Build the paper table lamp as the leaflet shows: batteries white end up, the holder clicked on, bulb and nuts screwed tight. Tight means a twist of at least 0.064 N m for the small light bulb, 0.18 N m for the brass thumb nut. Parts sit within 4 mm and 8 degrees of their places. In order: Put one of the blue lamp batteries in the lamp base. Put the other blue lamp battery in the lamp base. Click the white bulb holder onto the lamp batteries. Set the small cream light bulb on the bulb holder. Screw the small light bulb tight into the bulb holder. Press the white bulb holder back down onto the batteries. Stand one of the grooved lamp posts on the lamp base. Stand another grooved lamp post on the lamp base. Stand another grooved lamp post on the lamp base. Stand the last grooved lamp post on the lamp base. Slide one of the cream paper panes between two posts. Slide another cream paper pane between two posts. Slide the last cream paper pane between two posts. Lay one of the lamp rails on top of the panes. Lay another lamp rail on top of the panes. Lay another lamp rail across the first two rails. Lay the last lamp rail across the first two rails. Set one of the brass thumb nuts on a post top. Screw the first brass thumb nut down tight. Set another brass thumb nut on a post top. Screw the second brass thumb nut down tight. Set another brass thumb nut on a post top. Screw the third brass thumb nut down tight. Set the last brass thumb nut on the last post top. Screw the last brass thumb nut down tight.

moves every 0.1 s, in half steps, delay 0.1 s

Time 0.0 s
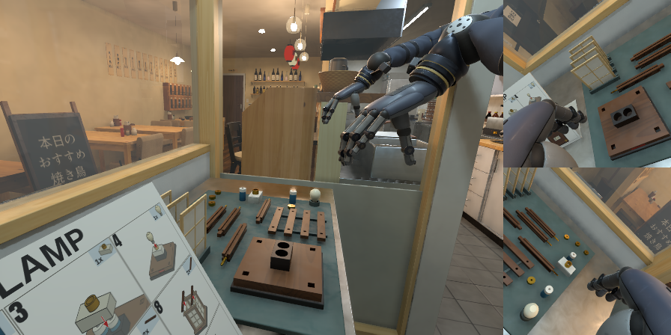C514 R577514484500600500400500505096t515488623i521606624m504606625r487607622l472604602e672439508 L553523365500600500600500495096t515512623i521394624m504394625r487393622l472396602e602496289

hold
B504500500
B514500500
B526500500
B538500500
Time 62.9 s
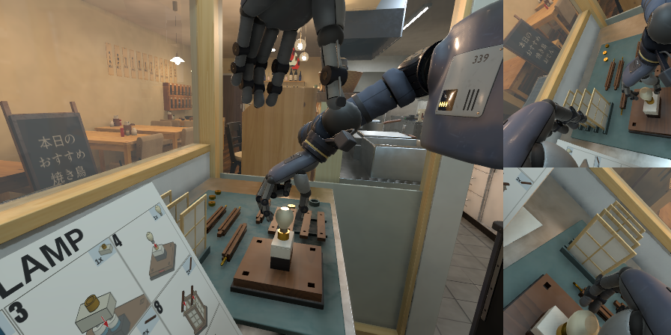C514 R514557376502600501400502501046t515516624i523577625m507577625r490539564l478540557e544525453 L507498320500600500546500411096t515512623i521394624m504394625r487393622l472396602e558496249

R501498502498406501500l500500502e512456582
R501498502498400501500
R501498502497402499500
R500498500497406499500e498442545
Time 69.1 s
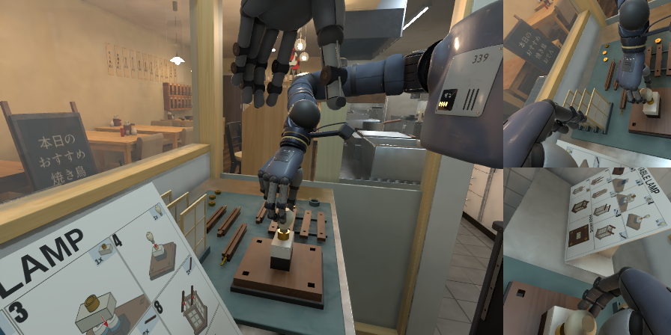C514 R514556376500600500439500421032t514523624i523570625m506569626r490542557l478541552e539489473 L507498320500600500546500411096t515512623i521394624m504394625r487393622l472396602e558495249

R500502500500606500500
R500502500503602501500t503508499
R502502499503584501500
R502502499503560501500e487528440
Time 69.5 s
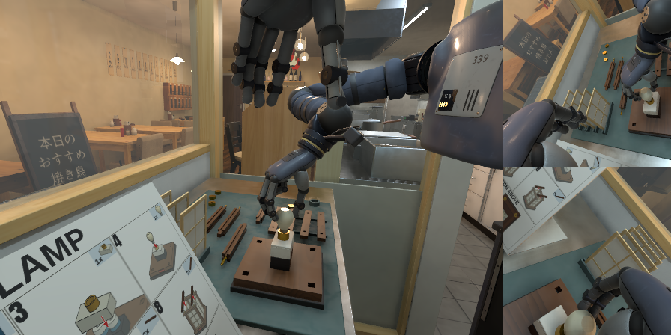C514 R514556376500600499401500485032t515523624i523570625m506569626r490542557l478541552e535501461 L507498320500600500546500411096t515512623i521394624m504394625r487393622l472396602e558495249

R502502499503530501500
hold
hold
Rt501505499i500498500m500497499
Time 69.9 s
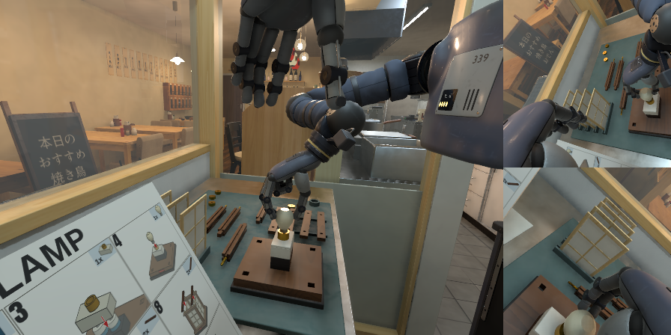C514 R514556376500600500401500513032t516523624i523570625m506569626r490542557l478541552e534504454 L507498320500600500546500411096t515512623i521394624m504394625r487393622l472396602e558495249

Rt500502500i500499500m500499500
R499502498500500500500t500499500i500501500m500501500
Rt500498500i500502500m500502500
R502502499t500497500i500504500m500504500
Rt500496500i500505500m500506500
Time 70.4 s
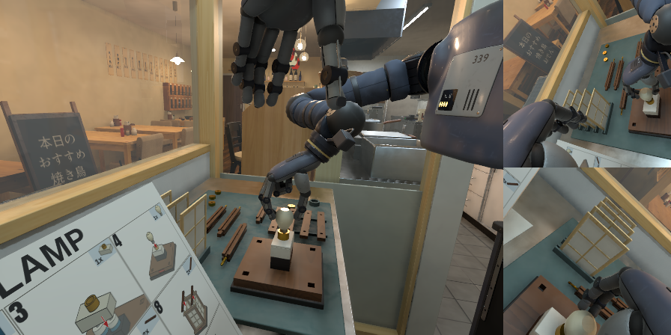C514 R514556376500600500401500513036t515521625i523572625m506571626r490542557l478541552e534504454 L507498320500600500546500411096t515512623i521394624m504394625r487393622l472396602e558495249

Rt500496500i500505500m500506500r500500502l501498502
Rr500497504l501498503
Rr500498506l500499506
Rr500500504l500499504
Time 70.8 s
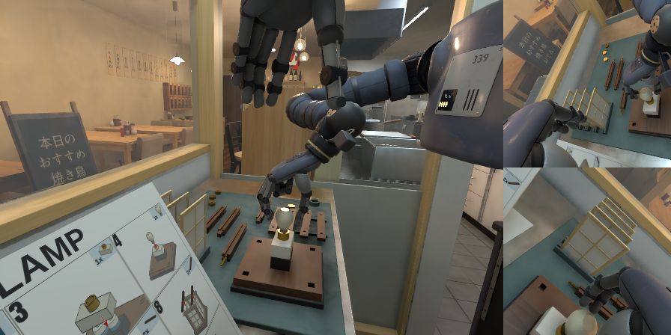C514 R514556376500600500401500513046t515517625i524577625m506577626r490540560l479539554e534505454 L507498320500600500546500411096t515512623i521394624m504394625r487393622l472396602e558495249

R500500500500496500500r500501503l500500503
R500500500500482500500r500500502l500500502
R498500501500464500500r500500502
R499500503500436500500e513466558
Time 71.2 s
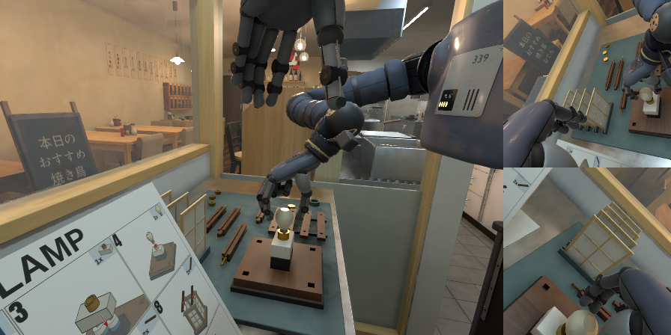C514 R514556376500600500400500503046t515516625i524577625m506578626r490541565l479539559e534504455 L507498320500600500546500411096t515512623i521394624m504394625r487393622l472396602e558495249

R501500502499412498500r500500501
R501498502499402498500
R501498502500402500500e519444557
R500498500498412501500
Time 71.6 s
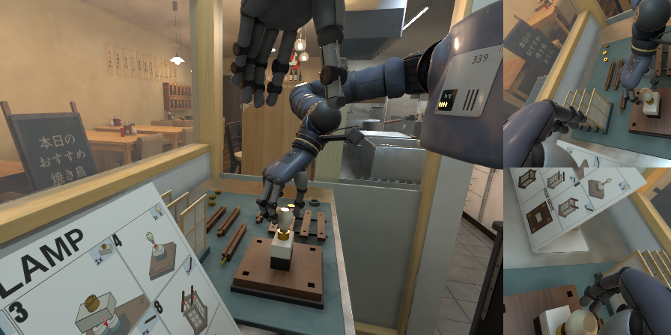C514 R515556376500600501419501441046t515516625i523577625m506578626r490541566l478539559e538496469 L507498320500600500546500411096t515512623i521394624m504394625r487393622l472396602e558495249

R501498497497420499500e499434513
R500500500499428498500
R498498501498438501500
R498498501497442499500
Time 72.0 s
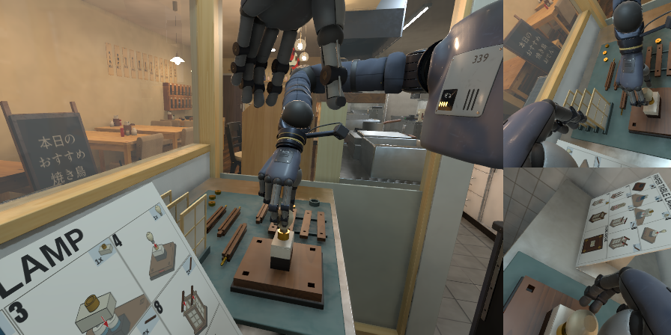C514 R515556376500600501465501406046t515516625i523577625m506578626r490541566l478539559e538482472 L507498320500600500546500411096t515512623i521394624m504394625r487393622l472396602e558495249

R498498501500442500500e495514489
R497498499500436500500e499558494 Le500500500
R500502500499428498500e500582485
R502502499499420498500
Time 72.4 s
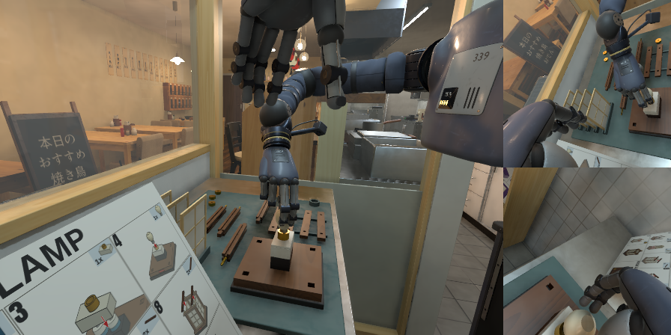C514 R514556376500600501511501401046t515516625i523577625m506578626r490541566l478539559e537484471 L508498320500600500546500411096t515512623i521394624m504394625r487393622l472396602e558494249

R500498500500410500500
R500500500500402500500
R501500497500400500500
R501500497501400502500e468494409
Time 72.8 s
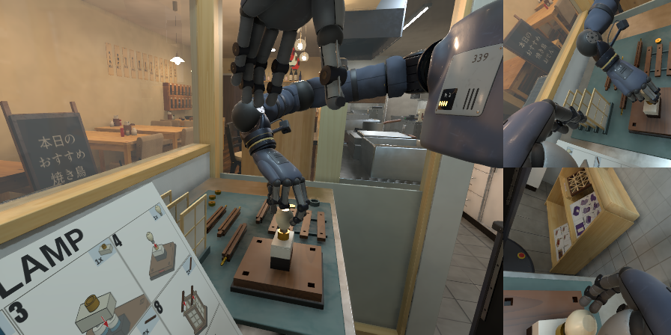C514 R514556376501600500573500431046t515516625i523577625m506578626r490541566l478539559e533495459 L507498320500600500546500411096t515512623i521394624m504394625r487393622l472396602e558495249

R500500500501400502500
R498500501501400502500e480480410
R498500501501400502500
R499500503503398503500e491474425
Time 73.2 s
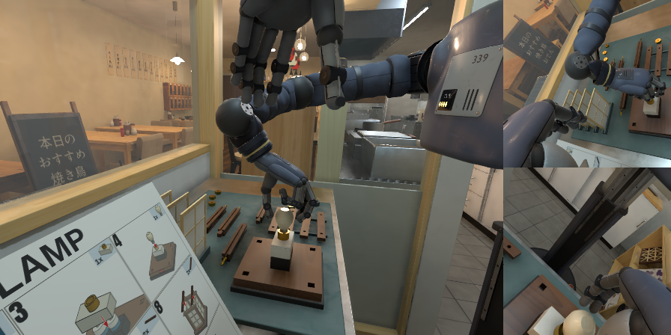C514 R514556376501600499600499500046t515516625i523577625m506578626r490541566l478539559e528493440 L507498320500600500546500411096t515512623i521394624m504394625r487393622l472396602e558495249

R501502502503398503500
R498500501503406503500e500498450
R498500501501420502500e502510471
R499500503501442502500
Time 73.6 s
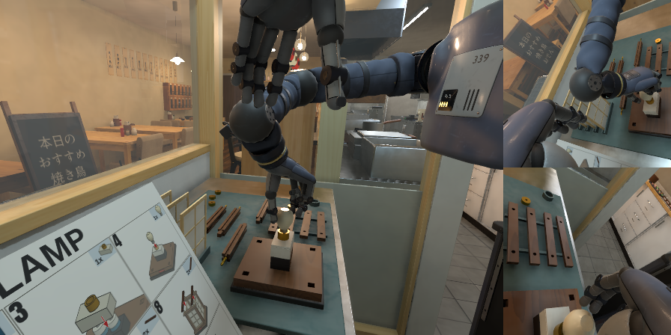C514 R515556376501600499574500567046t515516625i523577625m506578626r490541566l478539559e526490427 L507498320500600500546500411096t515512623i521394624m504394625r487393622l472396602e558495249

R499500503502470504500
R498500501
hold
hold
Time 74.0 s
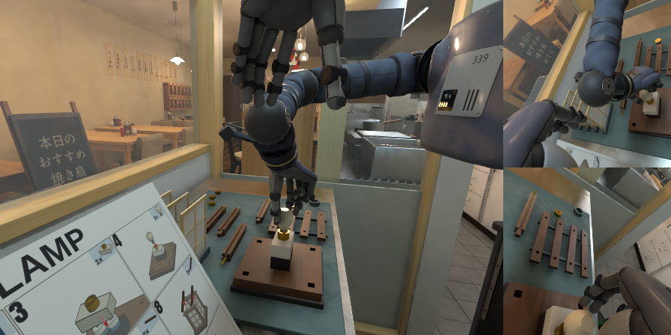C514 R515556376500600500559500580046t515516625i523577625m506578626r490541566l478539559e526491425 L507498320500600500546500411096t515512623i521394624m504394625r487393622l472396602e558495249

Rt500505500i500495500m501494500
hold
Rt500505500i500495500m500494500
Rt500505500i500495500m500494500
Ri500495500m500494500
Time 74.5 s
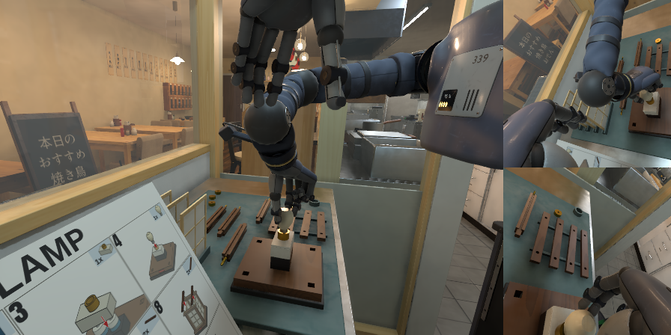C514 R514556376500600500560500580036t515521625i523572625m507572626r490541566l478539559e526490425 L507498320500600500546500411096t515512623i521394624m504394625r487393622l472396602e558495249

Rt499500500i500499500m500498500
Rt500505499i500498499m500497498
Rt500508498i500497499m500496498r500500497l501500497
R499500498500504500500
R500500500500510500500t500508499i499496500m500495499r500500497
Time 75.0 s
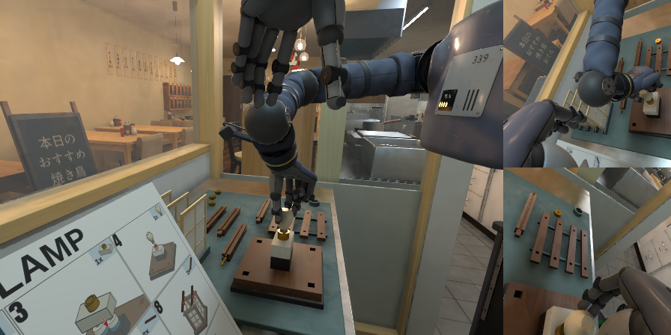C514 R514556376500600500560500580033t515522625i524570625m507570626r490541565l479539559e526490425 L507498320500600500546500411096t515512623i521394624m504394625r487393622l472396602e558495249

R500502500500518500500r500500497l500500498
R500502500500528500500l500500498
R500502500500538500500t501508498i500496499r500500497l500500498e499496507
R500502500499548498500e498488516
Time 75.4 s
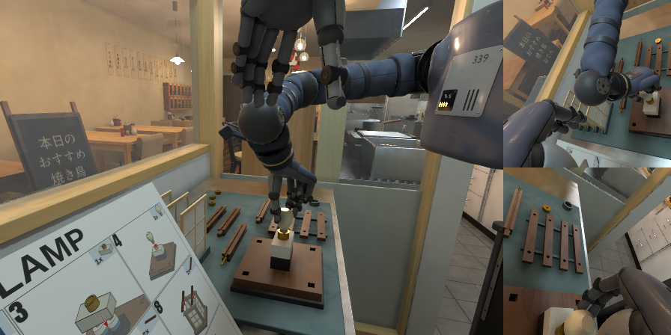C514 R514556376500600500570500571032t515523625i523570626m507570626r490540561l479539555e527492426 L507498320500600500546500411096t515512623i521394624m504394625r487393622l472396602e558495249

R500502500500560500500r500501498l500501498
R500502500500572500500
R500502500498582501500
R500502500498590501500m499495498r499501499l500501499e508514567
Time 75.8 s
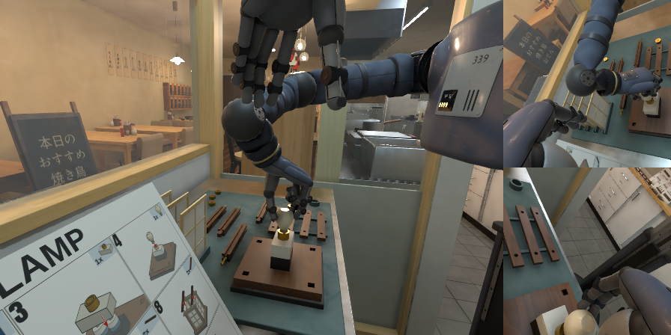C514 R515556376500600501594500533032t515523624i524570626m507570626r490541559l479540553e527492431 L507498320500600500546500411096t515512623i521394624m504394625r487393622l472396602e558495249

R500502500498596501500
R500502500500598500500
R500502500499600498500
R500502500498600501500
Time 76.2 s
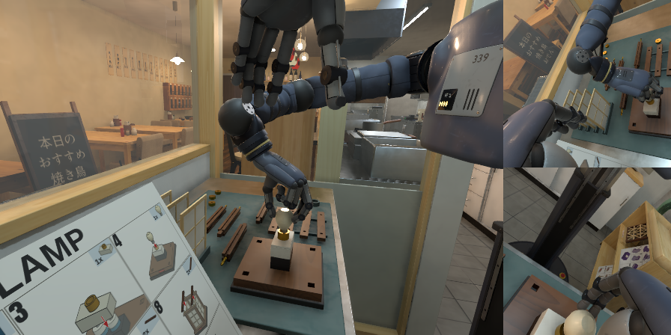C514 R515556376500600501593501463032t515522624i524570625m506569625r490542558l478541552e529495447 L507498320500600500546500411096t515512623i521394624m504394625r487393622l472396602e558495249

R500502500498598501500e532500586
R500502500498598501500
R500502500500594500500
R500502500500582500500
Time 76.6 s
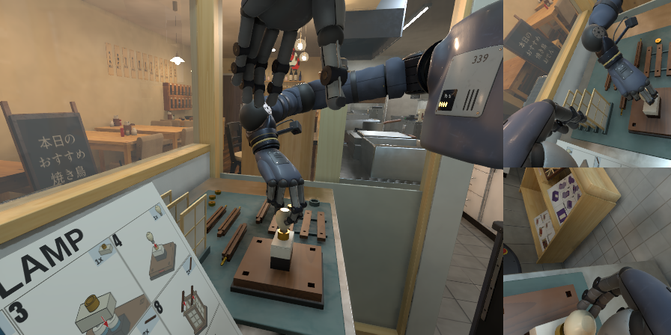C514 R514556376500600501541501409032t515522624i524569625m506569625r490542558l478541552e536496466 L507498320500600500546500411096t515512623i521394624m504394625r487393622l472396602e558495249

R500502500498570501500
R500502500500566500500e507468521
R500502500500566500500
R500502500500566500500
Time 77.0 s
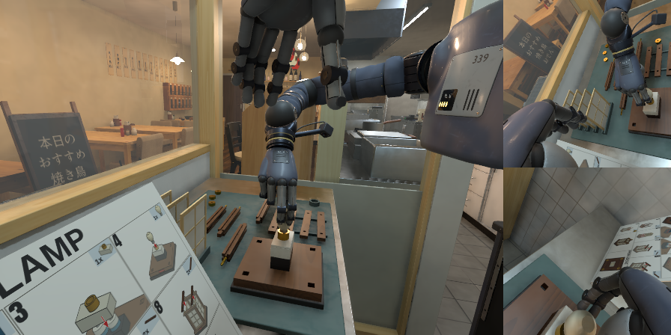C514 R514556376500600501485501401032t515522624i524569625m506569625r490542558l478541552e539491473 L507498320500600500546500411096t515512623i521394624m504394625r487393622l472396602e558495249

R502502499500570500500
R500502500500578500500
R500502500500586500500t503508499m500496499
R500502500500594500500e487550456
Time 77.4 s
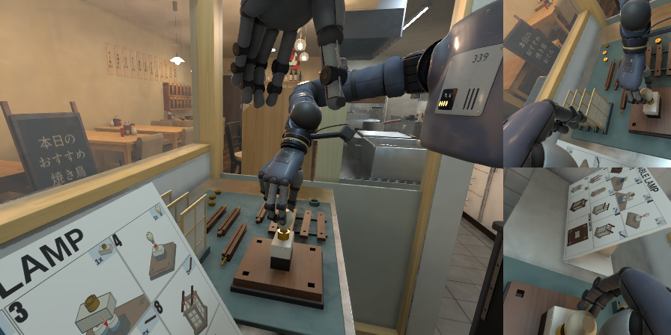C514 R514556376500600500437500423032t514522624i524569625m506569625r490542558l478541552e541495474 L507498320500600500546500411096t515512623i521394624m504394625r487393622l472396602e558495249

R499502498502600499500
R499502498502600499500
R500502500502598499500e481546412
R502502499503582501500
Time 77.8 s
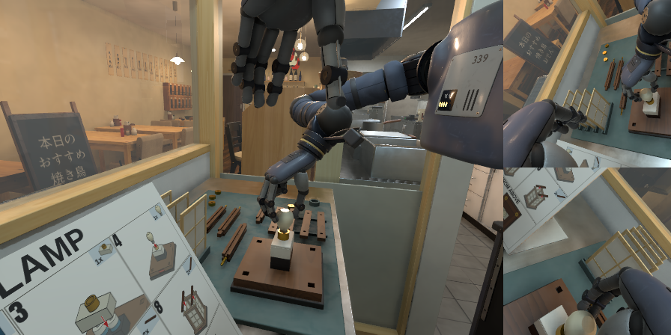C514 R514556376500600499401500485032t515522624i524569625m506569625r490542558l478541552e538507462 L507498320500600500546500411096t515512623i521394624m504394625r487393622l472396602e558495249

R501502497503560501500
R501502497502534499500
hold
hold
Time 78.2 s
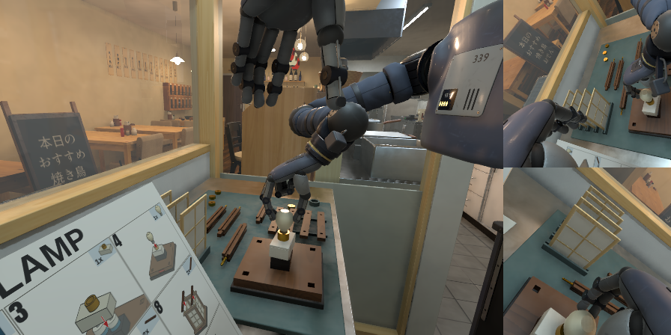C514 R514556376500600499405500531032t516522624i524569625m506569625r490542558l478541552e536513449 L507498320500600500546500411096t515512623i521394624m504394625r487393622l472396602e558495249

R501502502502500499500t500506499m500498499
Rt500502500i500499500m500499500
Rt500499500i500501500m500501500
Rt500498500i500502500m500502500
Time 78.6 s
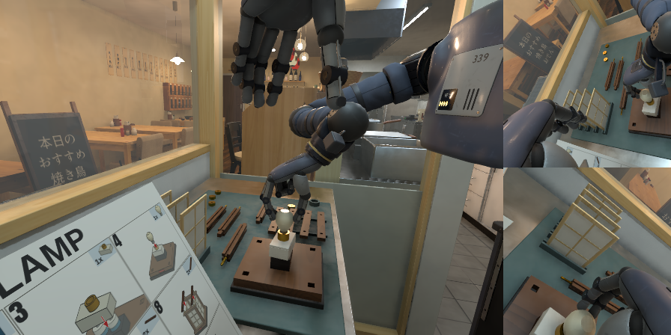C514 R514556376500600500405500532033t516521625i524570626m506569625r490542558l478541552e536513448 L507498320500600500546500411096t515512623i521394624m504394625r487393622l472396602e558495249

Rt500497500i500503500m500504500
R501500502t500496500i500504500m500505500
Rt499495500i500506500m500506500r500500502l500500502
Rt499498500l500500503
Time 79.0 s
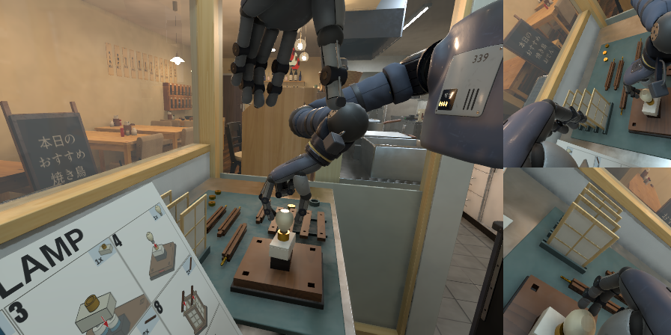C514 R514557376500600500405500531041t516518625i524574626m506574625r490542558l478541552e536513449 L507498320500600500546500411096t515512623i521394624m504394625r487393622l472396602e558495249

Rr500499506l500500504
Rl501498505
R500500500500498500500r500499504l501498503
R500500500500484500500r500500502l501499503
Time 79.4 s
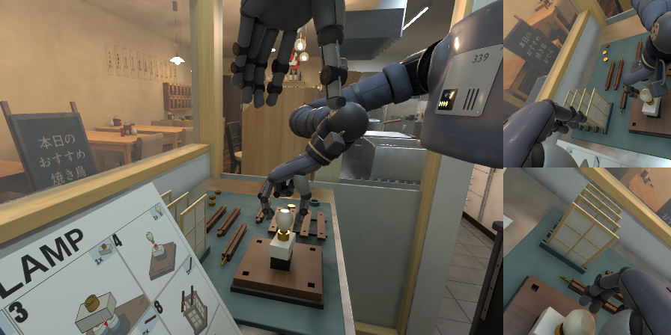C514 R514557376500600500405500531046t515516624i524578626m506577625r490541564l478540558e536513449 L507498320500600500546500411096t515512623i521394624m504394625r487393622l472396602e558495249

R500500500500466500500r500500502e499480533
R499500503500436500500l500500501
R501500502500408500500e514454586
R501500502500396500500
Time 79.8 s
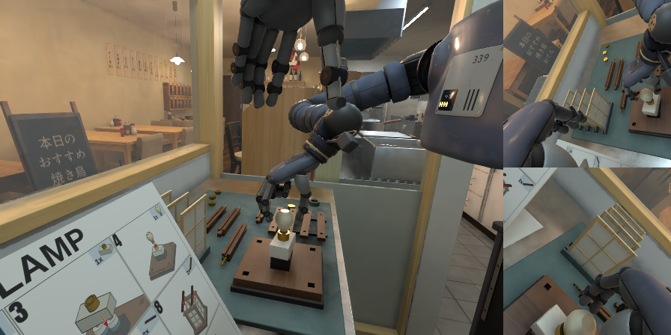C514 R514557376500600501400500495046t515516625i524578626m506577625r490541566l479539559e536509456 L507498320500600500546500411096t515512623i521394624m504394625r487393622l472396602e558495249

R501498502497396499500
R503498501497400499500e519444562
R500498500497406499500e505428540
R497500499499418498500
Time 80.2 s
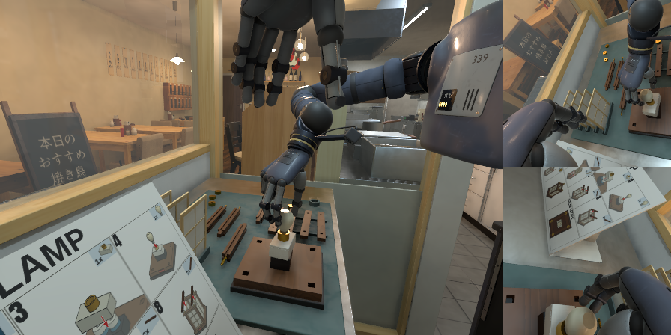C514 R515557376500600501433501426046t515516625i524578626m506577625r490541566l478539559e540498472 L507498320500600500546500411096t515512623i521394624m504394625r487393622l472396602e558495249

R497498499497430499500
R498498501497436499500
R499498503498436501500
R498498501500434500500
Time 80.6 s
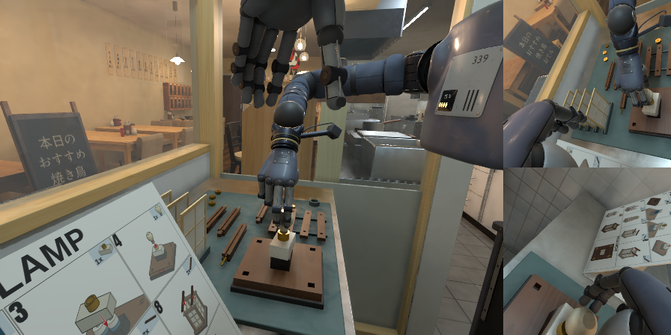C514 R514557376500600501480501402046t515516625i524578626m506577625r490541566l478539559e539486473 L507498320500600500546500411096t515512623i521394624m504394625r487393622l472396602e558495249

R499498498500434500500e493538479
R501500497499430498500
R502502499499416498500
R500500500500400500500
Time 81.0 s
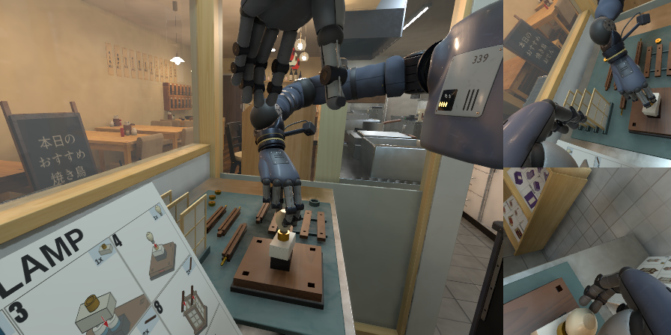C514 R514556376500600501533501405046t515516625i524578626m506577625r490541566l478539559e537492469 L507498320500600500546500411096t515512623i521394624m504394625r487393622l472396602e558495249

R500500500500394500500e466510414
R501500497500394500500
R502500499501394502500e470490404
R500500500501394502500
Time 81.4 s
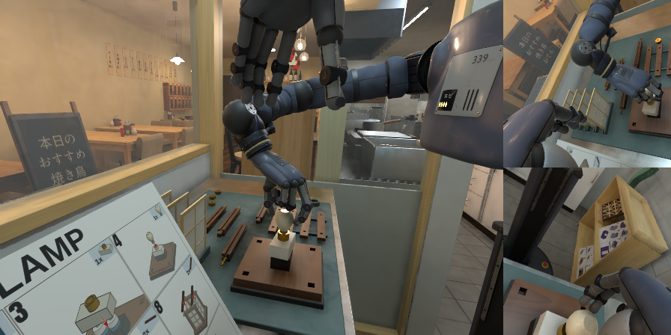C514 R514557376500600499590499457046t515516625i524578626m506577625r490541566l478539559e530495452 L507498320500600500546500411096t515512623i521394624m504394625r487393622l472396602e558495249

R498500501503394501500
R501500502503394501500e489480417
R499500503502394504500
R498500501502396504500
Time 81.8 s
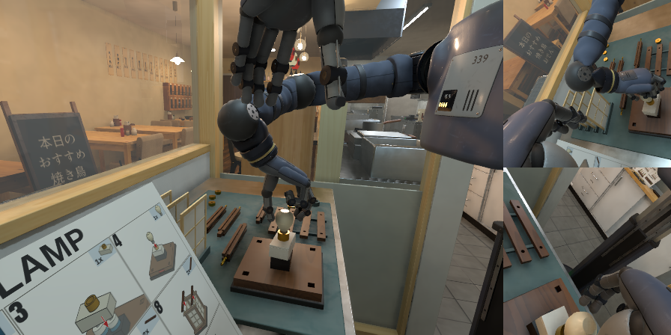C514 R515556376501600499593500536046t515516625i524578626m506577625r490541566l478539559e527492433 L507498320500600500546500411096t515512623i521394624m504394625r487393622l472396602e558495249

R499500503503412503500
R499498503503434501500e501496482
R498500501501464502500
hold
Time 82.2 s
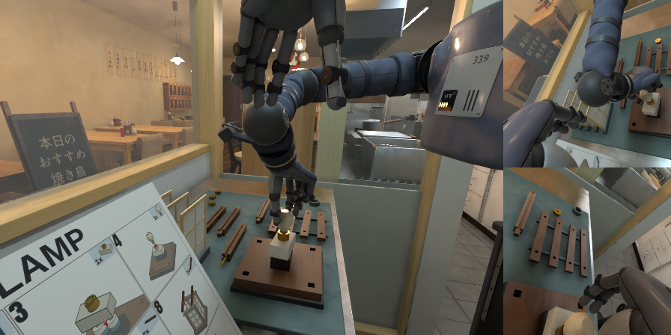C514 R515556376501600500558500582046t515516625i524578626m506577625r490541566l478539559e526490425 L507498320500600500546500411096t515512623i521394624m504394625r487393622l472396602e558495249

hold
hold
R501500502t500505500i500494500m500495500
hold
R501500502t500505500i500494500m500495500
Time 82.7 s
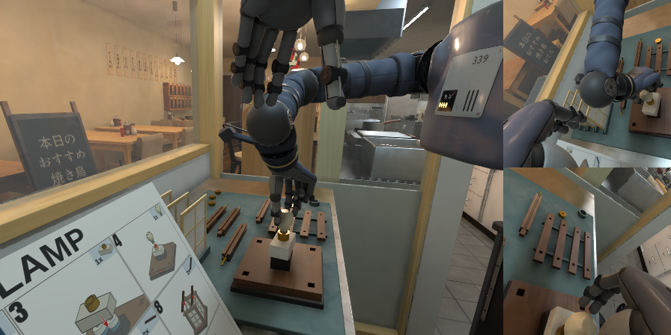C514 R514556376500600500556500583041t515519625i524575626m506575625r490541566l478539559e526490424 L507498320500600500546500411096t515512623i521394624m504394625r487393622l472396602e558495249

R501500502500502500500t499504500i500494500m500495500
R501500502500508500500t499504500i500494500m500495500
R500500500500516500500t500499500i499494500m500498500
R500502500500526500500t501505499i499498499m500499499
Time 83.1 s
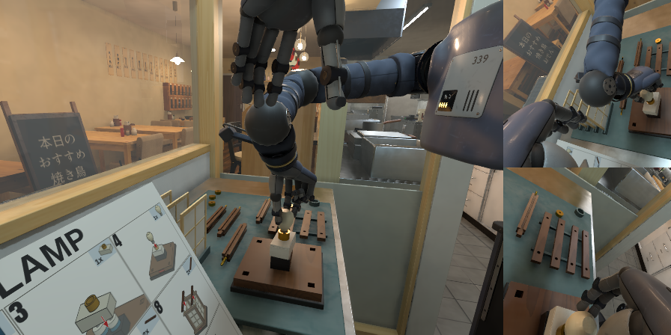C514 R515556376500600500560500580033t515521625i524569626m506570626r490541566l478539559e526490425 L507498320500600500546500411096t515512623i521394624m504394625r487393622l472396602e558495249

R500502500500534500500t501509498i499498499m500498499r500500497l501500497
R502502499500544500500i500499499e500498509
R502502499500556500500i500497499m500497499r500500497e499492518
R500502500500568500500t501508499i499496499r500500497l500500498
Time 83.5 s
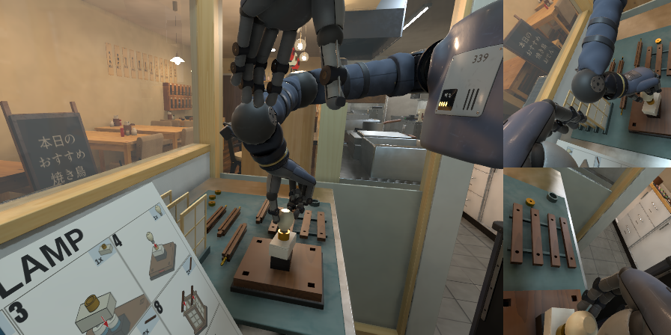C514 R515556376500600500581500559032t515522624i524569625m506570625r490541563l479539557e527491427 L507498320500600500546500411096t515512623i521394624m504394625r487393622l472396602e558495249

R501502502500578500500i499495499m500496499l500500498
R501502502498590501500r500500497l500501498e504512562
R500502500497596499500r500501497l501501498
R500500500497600499500
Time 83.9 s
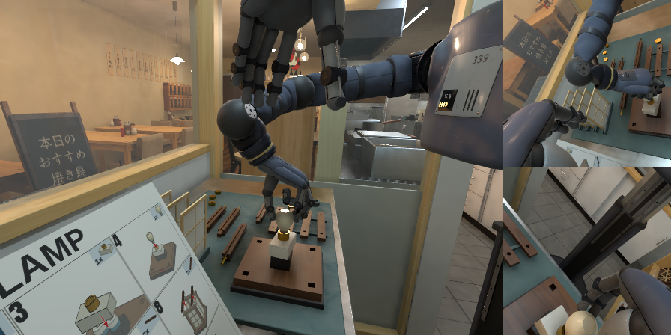C514 R515557376499600501600501499032t515522624i524569625m506570625r490540560l479540554e527493436 L507498320500600500546500411096t515512623i521394624m504394625r487393622l472396602e558495249

R500502500500600500500r500501498l500501498
R500502500500600500500
R498502501498600501500
R499502503498600501500
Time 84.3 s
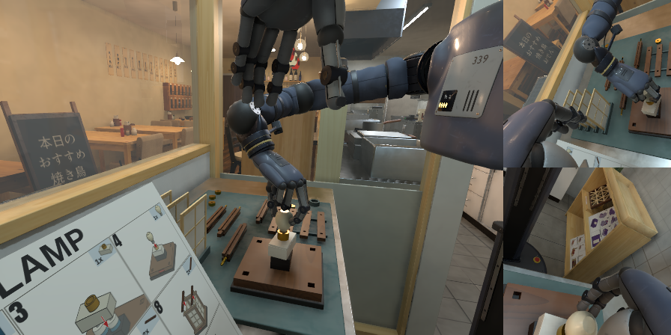C514 R515557376500600501571501430032t515522624i524569625m506570625r490542558l478541552e532497455 L507498320500600500546500411096t515512623i521394624m504394625r487393622l472396602e558495249

R499502503498598501500e533484575
R501502502498588501500
R501502502501576502500
R500502500501570502500e509470525
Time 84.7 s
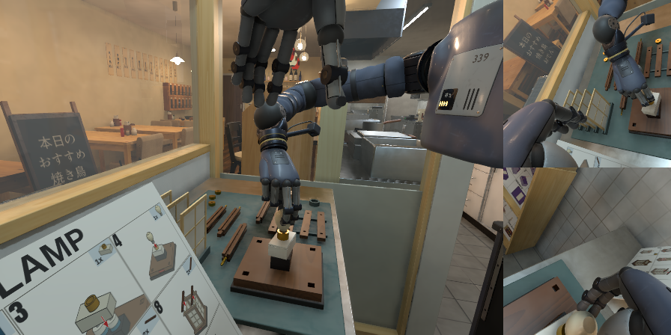C514 R515557376500600500509500400032t515522624i524569625m506570625r490542558l478541552e538494470 L507498320500600500546500411096t515512623i521394624m504394625r487393622l472396602e558495249

R498502501500568500500
R501502502500566500500
R501502502500568500500
R500502500500578500500
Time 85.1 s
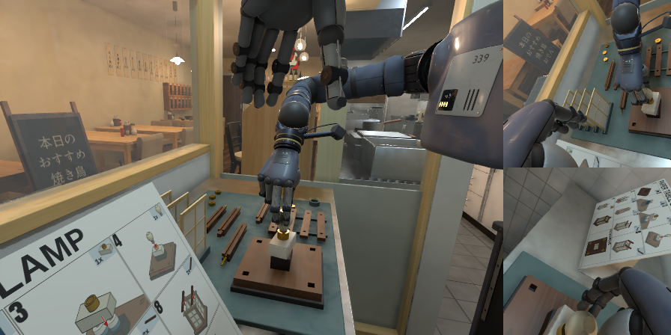C514 R515557376500600501459501409032t515522624i524569625m506570625r490542558l478541552e540491474 L507498320500600500546500411096t515512623i521394624m504394625r487393622l472396602e558495249

R498502501500586500500
R498502501501592502500
R500502500501598502500e482550440
R499502498500602500500
